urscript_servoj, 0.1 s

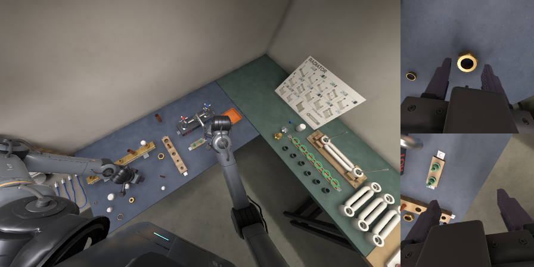R joints 19 -9 -37 84 17 -106 22, 462 33 231, 0 0 -100, 0 -100 0, 94. L joints 17 75 -95 108 -16 -32 102, 119 399 44, 0 0 -100, 4 -100 0, 51. Torso joints 636. Base. Head 22 69. Camera 212 21 944, 34 14 -93, 37 -93 0
servoj([0.3385, -0.1643, -0.6531, 1.4691, 0.2949, -1.8470, 0.3827]) # right
rq_move(0) # right
servoj([0.3050, 1.3153, -1.6510, 1.8908, -0.2733, -0.5561, 1.7811]) # left
rq_move(116) # left
set_torso([0.636])
set_base([0.000, 0.000, 0.0000])
set_head([0.3824, 1.1992])

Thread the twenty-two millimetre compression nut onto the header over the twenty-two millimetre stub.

servoj([0.3385, -0.1640, -0.6535, 1.4707, 0.2949, -1.8486, 0.3829]) # right
servoj([0.3415, 1.2773, -1.7092, 1.8399, -0.2490, -0.5398, 1.7847]) # left
set_base([0.000, 0.000, -0.0003])
set_head([0.3845, 1.1991])
